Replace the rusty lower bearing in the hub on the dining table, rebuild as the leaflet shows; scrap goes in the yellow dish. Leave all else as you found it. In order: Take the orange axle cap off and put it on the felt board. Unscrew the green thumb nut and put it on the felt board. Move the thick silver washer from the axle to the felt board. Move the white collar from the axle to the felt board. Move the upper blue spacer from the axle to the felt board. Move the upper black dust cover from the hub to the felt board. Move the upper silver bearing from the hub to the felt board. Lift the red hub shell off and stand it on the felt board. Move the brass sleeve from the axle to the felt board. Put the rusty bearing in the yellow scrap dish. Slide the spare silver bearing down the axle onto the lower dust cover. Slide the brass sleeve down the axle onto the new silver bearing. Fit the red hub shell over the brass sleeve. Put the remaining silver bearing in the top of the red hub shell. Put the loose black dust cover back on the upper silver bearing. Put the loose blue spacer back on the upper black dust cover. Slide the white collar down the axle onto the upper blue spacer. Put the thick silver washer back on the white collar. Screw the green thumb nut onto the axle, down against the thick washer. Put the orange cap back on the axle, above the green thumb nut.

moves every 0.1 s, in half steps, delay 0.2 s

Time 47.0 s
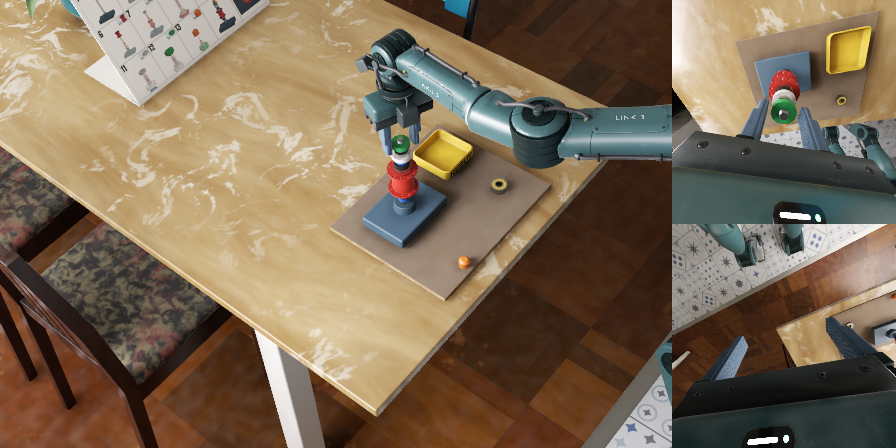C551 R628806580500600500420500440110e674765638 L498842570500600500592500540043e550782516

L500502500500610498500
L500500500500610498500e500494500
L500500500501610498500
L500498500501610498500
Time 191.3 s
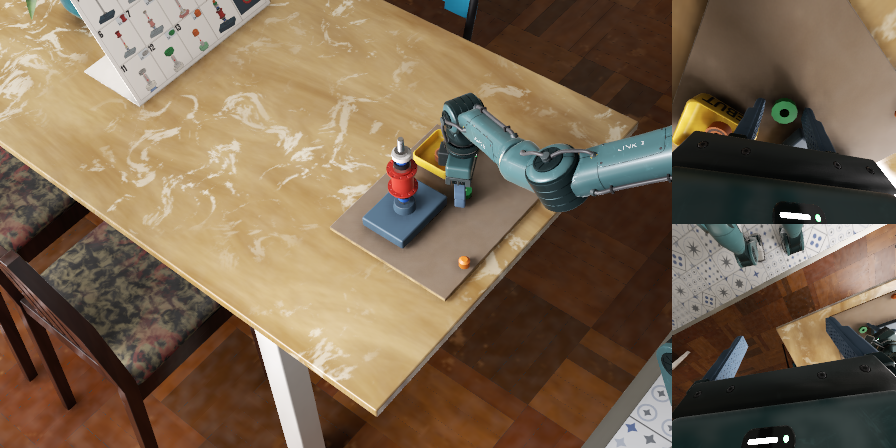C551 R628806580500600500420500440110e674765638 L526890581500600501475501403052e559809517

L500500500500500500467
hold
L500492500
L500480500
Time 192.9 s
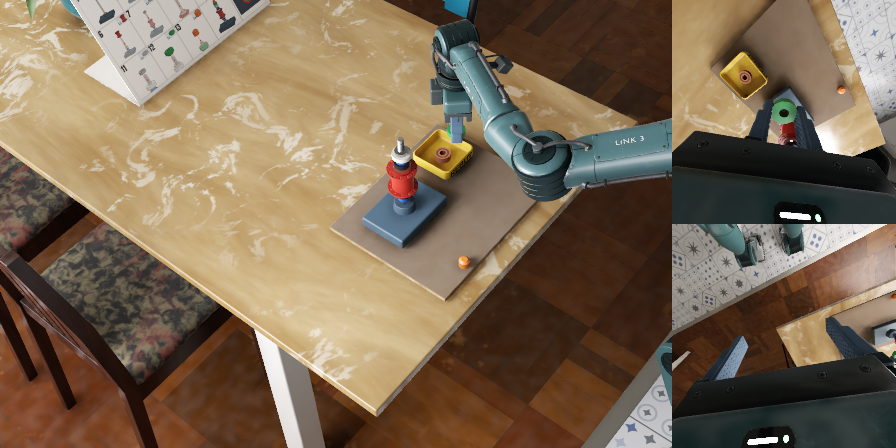C551 R628806580500600500420500440110e674765638 L522843579500600502504502400031e551791509

L443440477500426500500
L438458476500424500500
L441476478500430500500
L446488481500440502500
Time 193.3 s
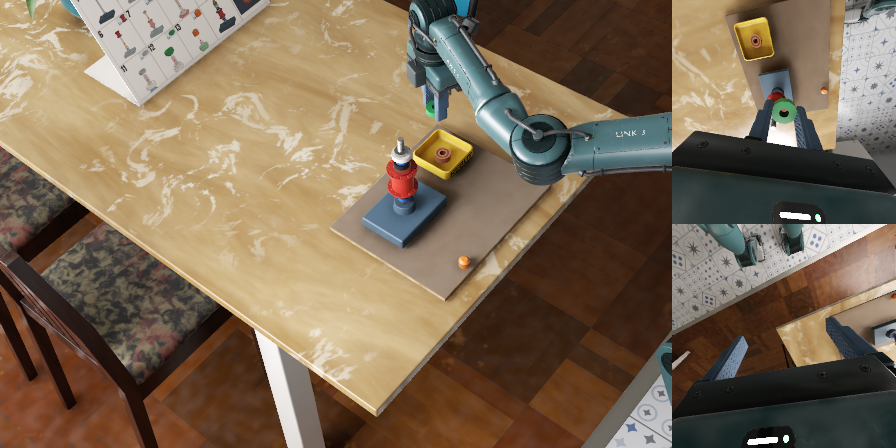C551 R628806580500600500420500440110e674765638 L512826575500600502550501413031e550785511

L455498485500452502500
L468502488499466502500
L482502492498482500500
L491500498500494500500
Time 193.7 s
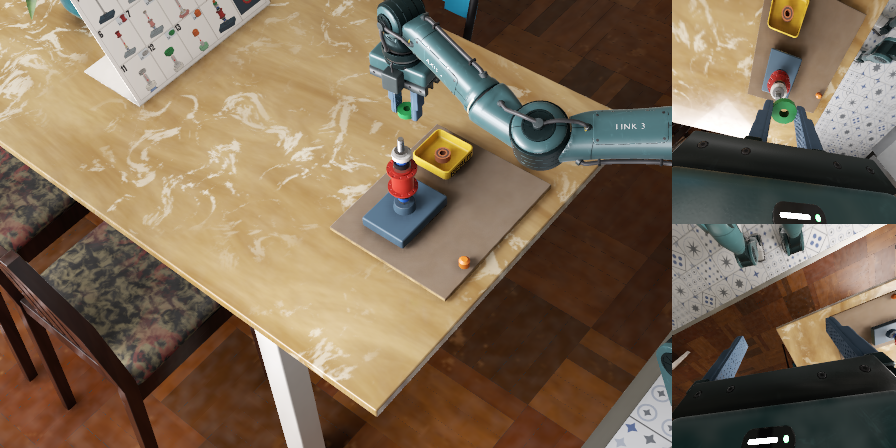C551 R628806580500600500420500440110e674765638 L501823571500600502584501445031e550782515

hold
hold
hold
hold
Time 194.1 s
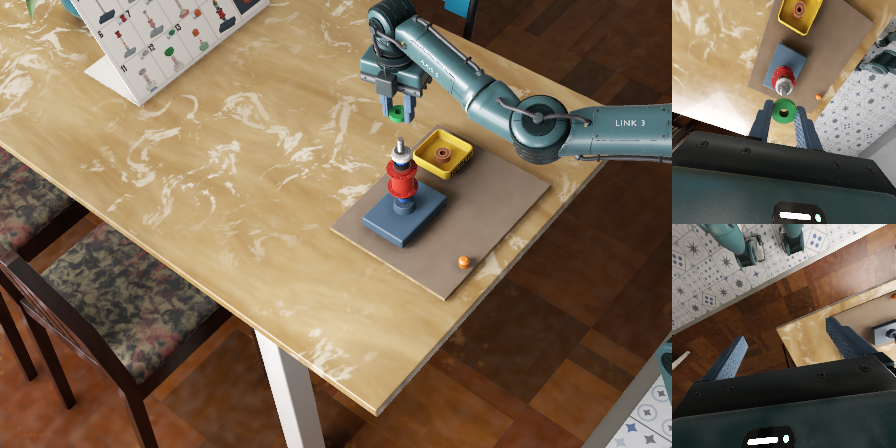C551 R628806580500600500420500440110e674765638 L498823570500600501588500452031e550781516

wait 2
L500514500
L500528500
L500542500
L500550500e500512494
L500542500e501512496
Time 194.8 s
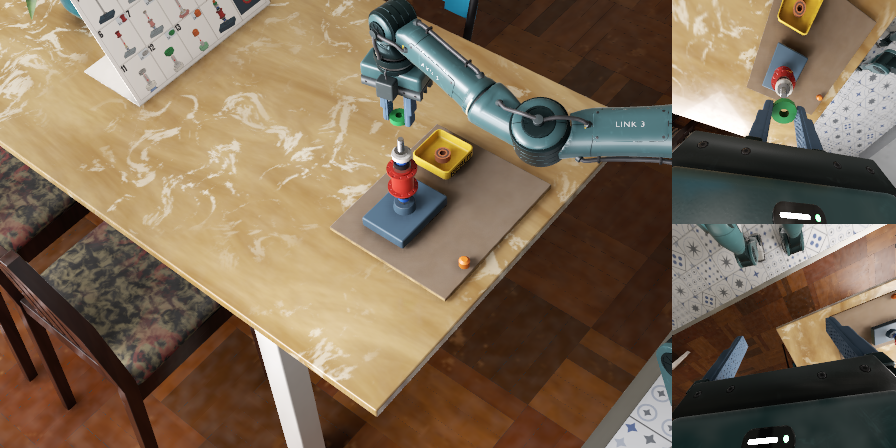C551 R628806580500600500420500440110e674765638 L498826570500600501588500452031e550783516

L500528500e501510498
L500520502
L500518500
L500524500
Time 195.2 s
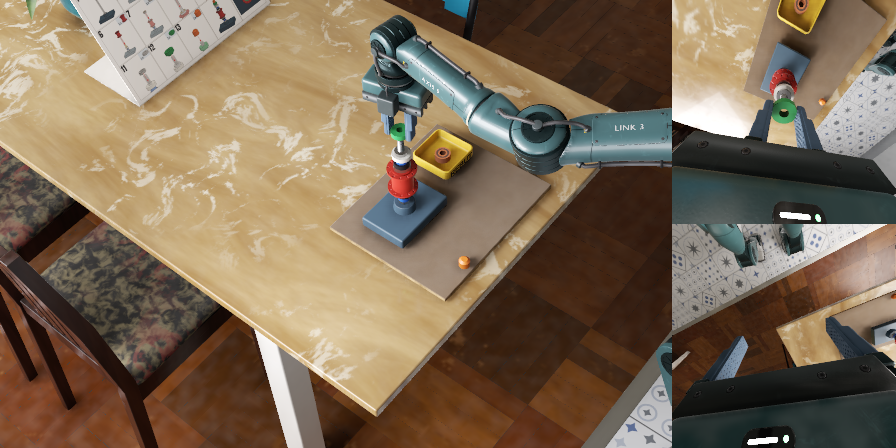C551 R628806580500600500420500440110e674765638 L498835570500600501588500452031e550786515

L500532500
L500524500
L500510500
L500502502
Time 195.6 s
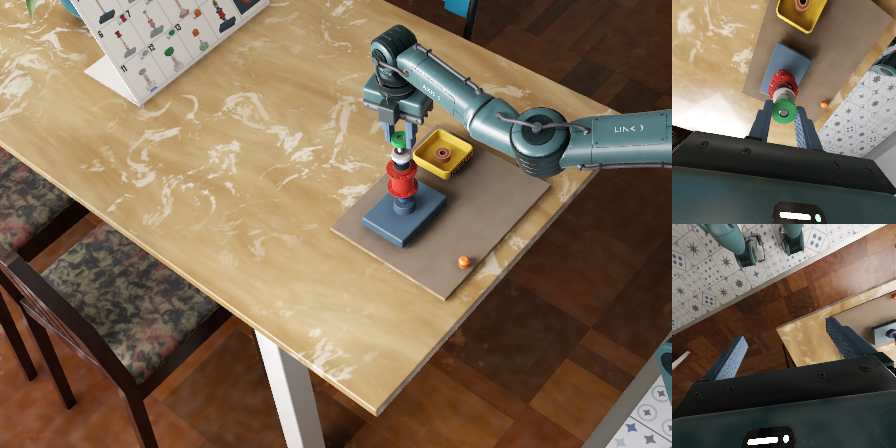C551 R628806580500600500420500440110e674765638 L498840570500600501588500452031e551788516

hold
hold
L500502502500544500500
L500502502500590500500
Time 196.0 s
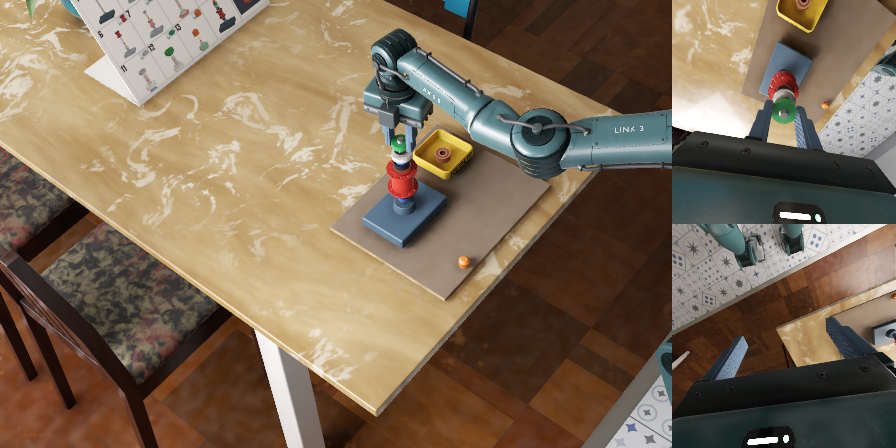C551 R628806580500600500420500440110e674765638 L498841570500600501588501452031e551788516

L500504502500606500500
L500504502500608500500
L500504502500608500500
L500504502500608500500
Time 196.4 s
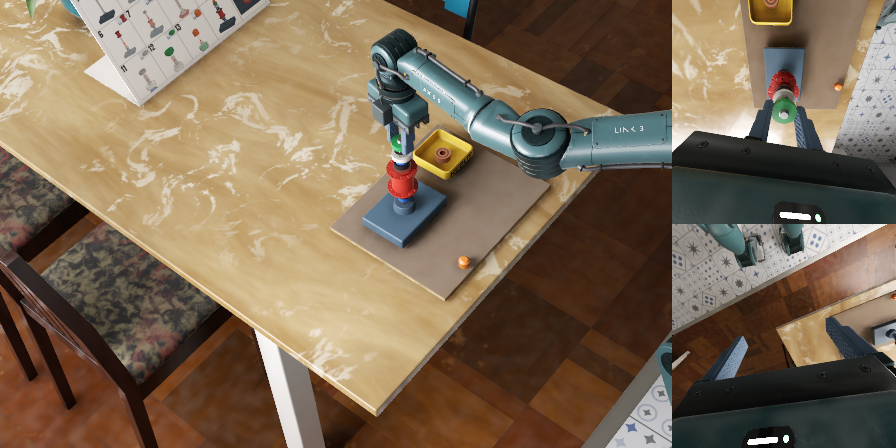C551 R628806580500600500420500440110e674765638 L498841570500600501553501415031e551788516

L500504500500608500500e496490499
L500504500500608500500
L500504500500608500500
L500504500500608500500
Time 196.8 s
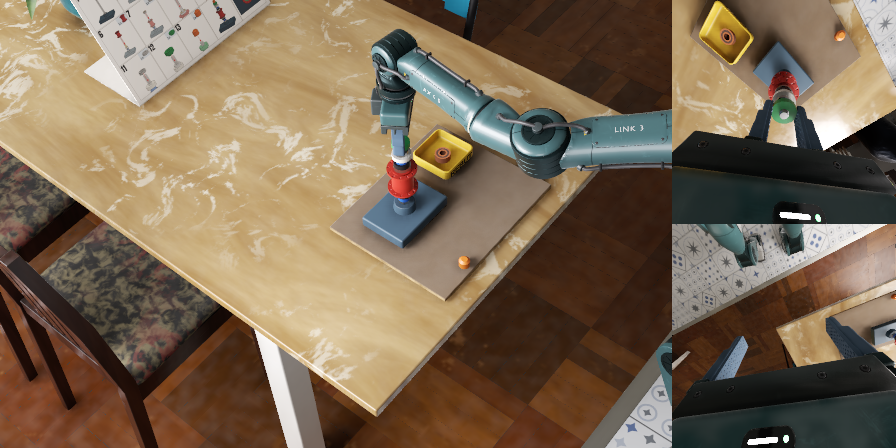C551 R628806580500600500420500440110e674765638 L498841570500600502475501403031e550787515

L500504500498608500500
L500504500498608500500
L500504500500608500500
L500504500498608500500
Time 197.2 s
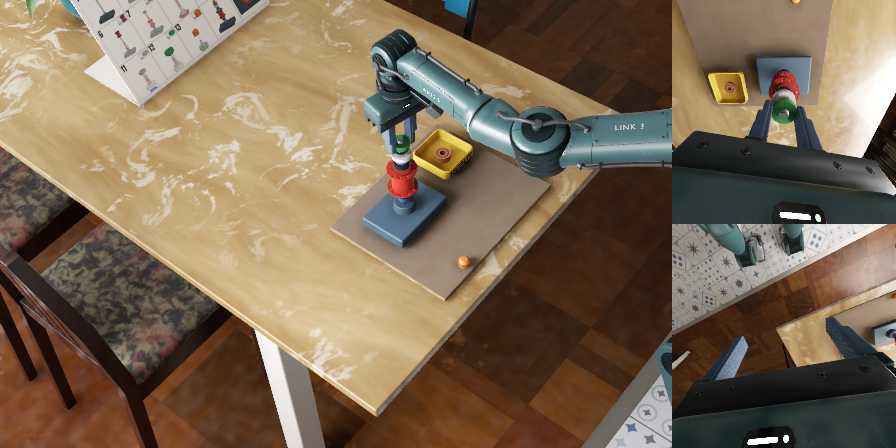C551 R628806580500600500420500440110e674765638 L498841570500600502413501451031e550787515

L500504500498608500500e500490498
L500504500500608500500
L500504500500608500500
L500504500498608500500
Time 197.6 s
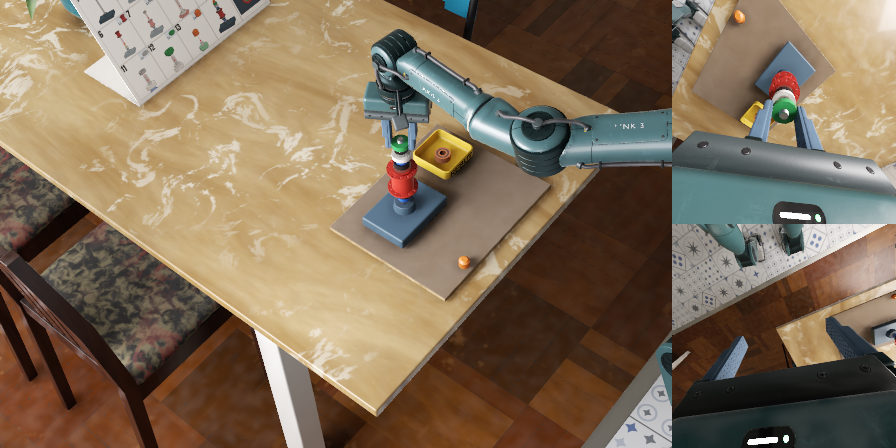C551 R628806580500600500420500440110e674765638 L498841570500600502404500529031e550786515

L500504500500608500500
L500504500500608500500
L500504500500608500500
L500504500500608500500
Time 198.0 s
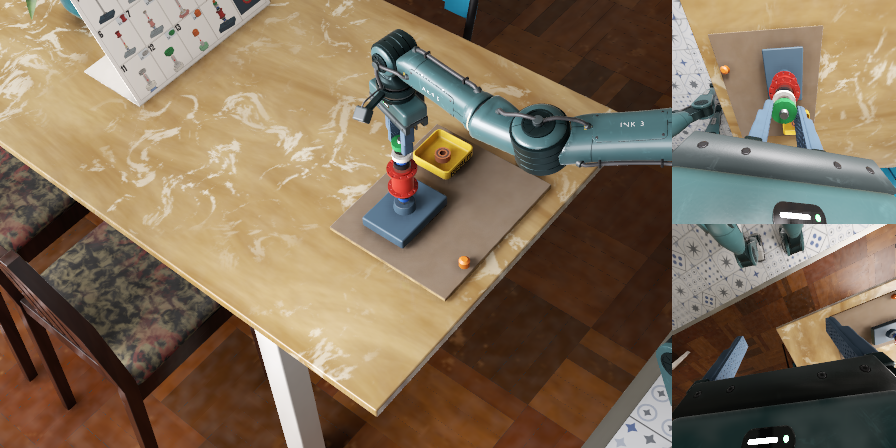C551 R628806580500600500420500440110e674765638 L498841570500600502455499589031e550785515

L500504500500608500500
L500504500500600500500e500494498
L500504500500562500500
L500504500500522500500
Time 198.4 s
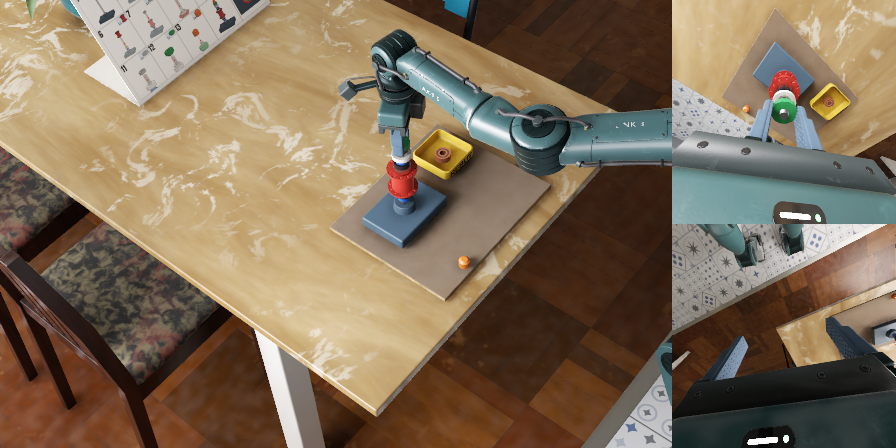C551 R628806580500600500420500440110e674765638 L498841570500600501533499594031e550785515

hold
hold
L500504500500500500513
hold
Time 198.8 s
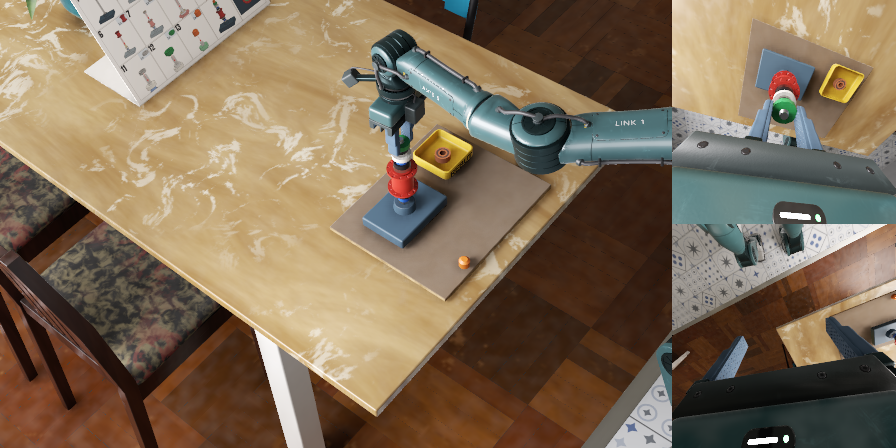C551 R628806580500600500420500440110e674765638 L498841570500600501558499581031e550784515

hold
hold
L500498500500476500500
L500498500500432500500
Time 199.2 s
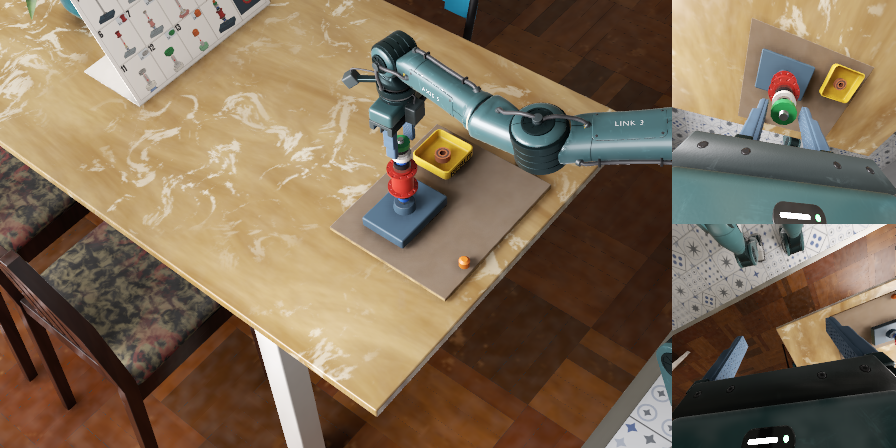C551 R628806580500600500420500440110e674765638 L498842570500600501558499581044e550785515

L500500500500400500500
L500500500500390500500
L500500500500390500500
L500500500500390500500e498496500
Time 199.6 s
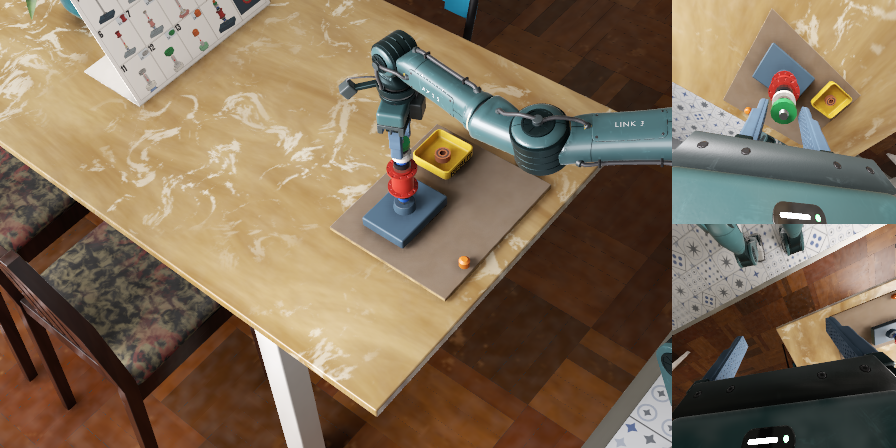C551 R628806580500600500420500440110e674765638 L498842570500600502518498598044e550785515

L500500500500390500500
L500498500500390500500
L500500500500390500500
L500500500500390500500
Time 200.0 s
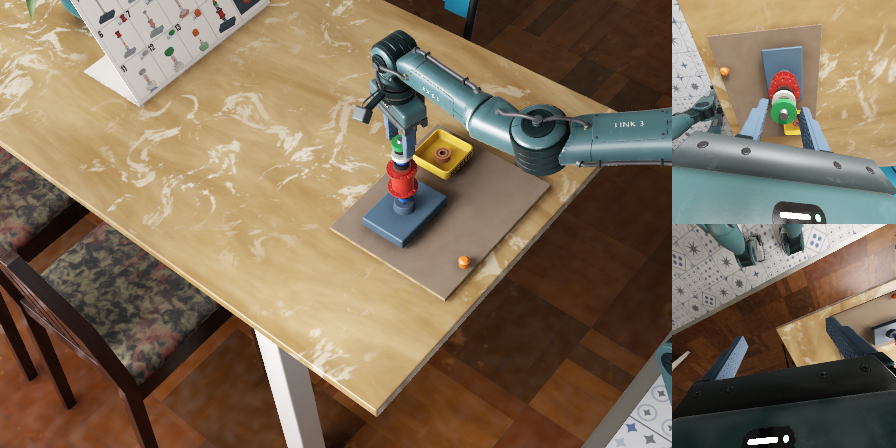C551 R628806580500600500420500440110e674765638 L498842570500600502440499580044e550785515

L500500500500390500500
L500500500500390500500
L500500500500390500500e499498502
L500500500500390500500
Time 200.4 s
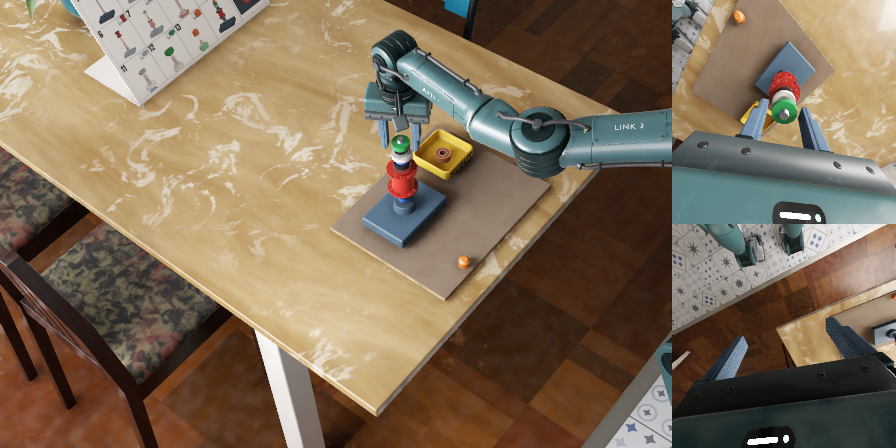C551 R628806580500600500420500440110e674765638 L498842570500600502400500509044e550786515

L500498500500390500500
L500500500500390500500
L500500500500390500500
L500500500500390500500e500498500
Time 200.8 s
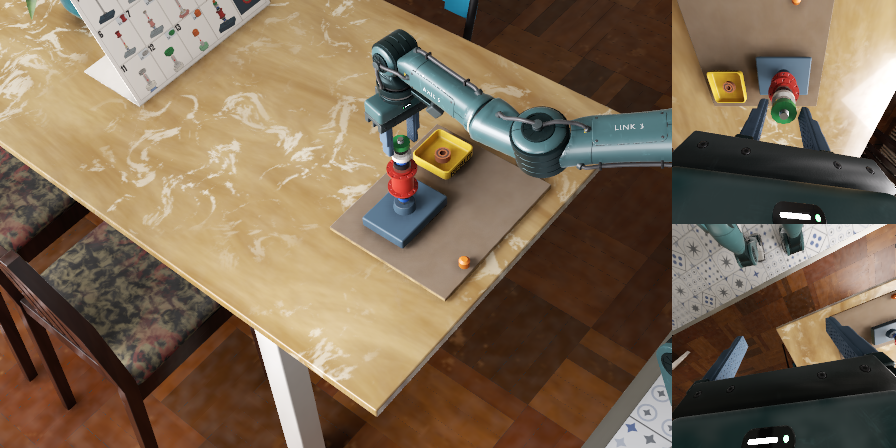C551 R628806580500600500420500440110e674765638 L498842570500600501426501433044e550787515

L500500500502390500500
L500498500502390500500
L500498500500392500500
L500500500500392500500
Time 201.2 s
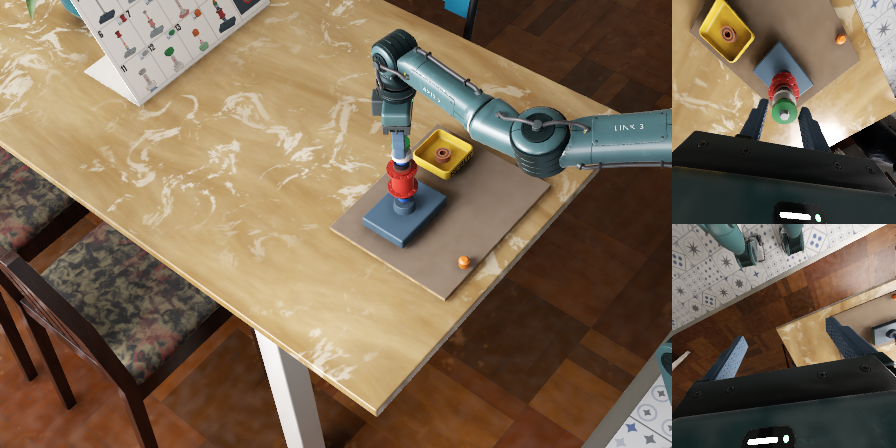C551 R628806580500600500420500440110e674765638 L498842570500600501500501400044e550787515

L500500500500390500500
L500500500500390500500e500500500
L500500500500390500500
L500498500500390500500
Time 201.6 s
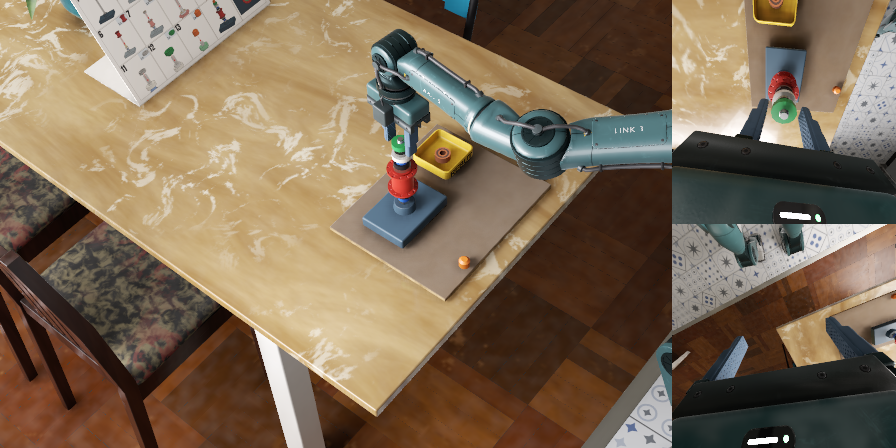C551 R628806580500600500420500440110e674765638 L498841570500600501573501432044e551789516

L500500500500390500500
L500500500500390502500
L500500500500414500500
L500500500500458500500
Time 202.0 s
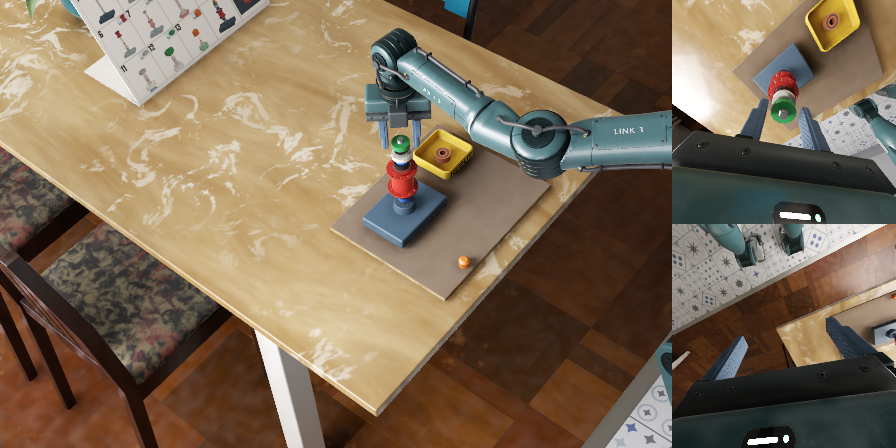C551 R628806580500600500420500440110e674765638 L498841570500600501600500508044e551789516

hold
hold
hold
L500500500500500500460
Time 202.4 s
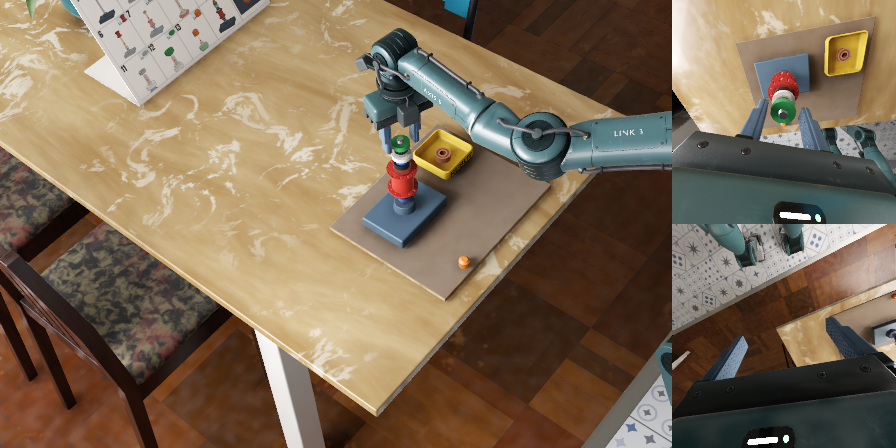C551 R628806580500600500420500440110e674765638 L498841570500600501589499545044e551790516

L500500500500500500460
L500500500500500500460
L500500500500500500465
hold
hold
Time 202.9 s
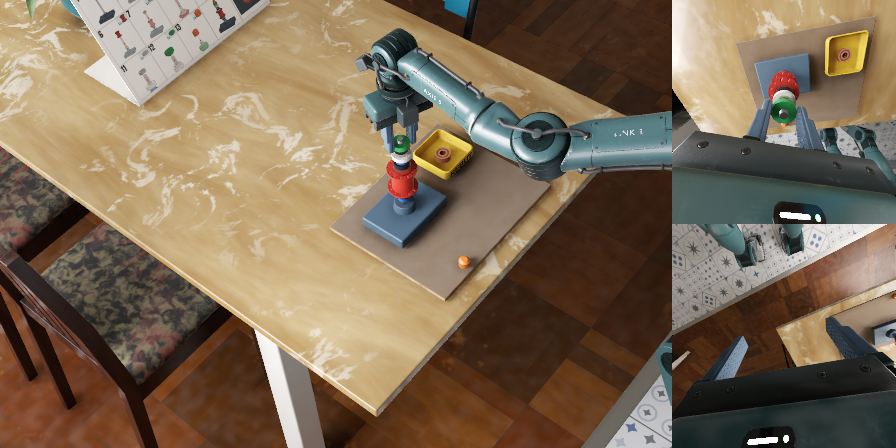C551 R628806580500600500420500440110e674765638 L498841570500600501589500545033e551790516

L500500500500526500500e498492499
L500500500500570500500
L500500500500600500500
L500500500500608500500
L500500500500610500500
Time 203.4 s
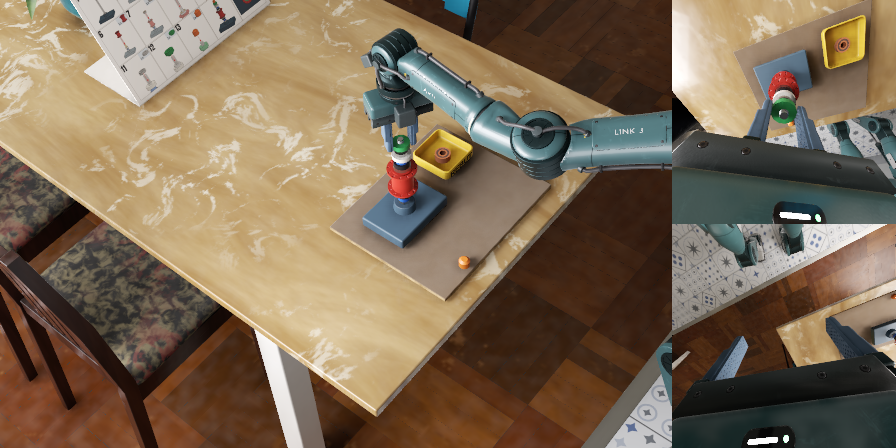C551 R628806580500600500420500440110e674765638 L498841570500600501597500523033e551789516

L500500500500610500500
L500500500498610500500e498488499
L500500500498610500500
L500500500500610500500
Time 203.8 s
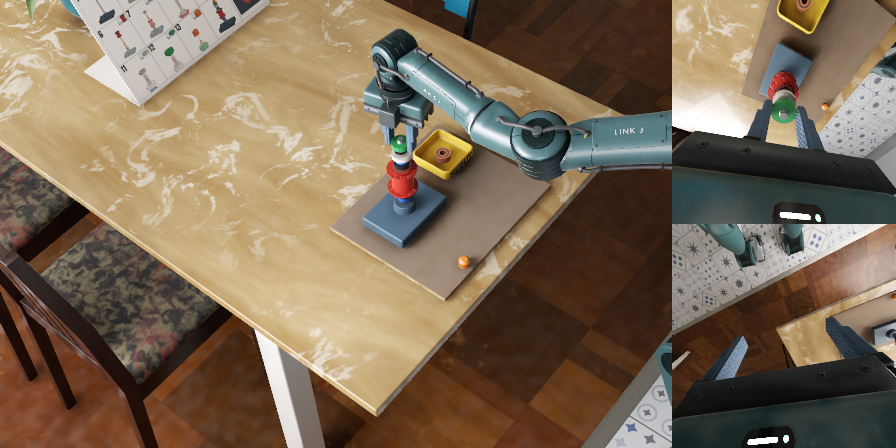C551 R628806580500600500420500440110e674765638 L498841570500600502583501444033e551789515

L500500500500612500500
L500500500500612500500
L500500500498610500500
L500500500498610500500
